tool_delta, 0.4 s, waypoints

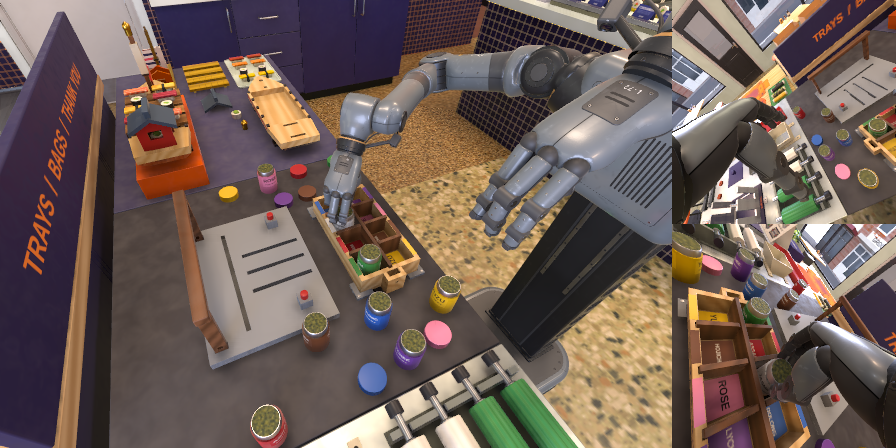R 22 537 545, -5 100 -1, -35 -3 -93, 37, tips 16 18 124, 26 72 125, 6 71 125, -14 42 57. L 215 245 267, 0 100 0, 91 0 43, 96, tips 17 13 122, 29 -106 123, 6 -107 125, -18 -107 121. Base. Camera 620, 0 73 69, 100 -1 0

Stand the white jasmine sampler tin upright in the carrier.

R500500492500500500505t500497500i500503500m500502500r500500500 L500500500 B500500500
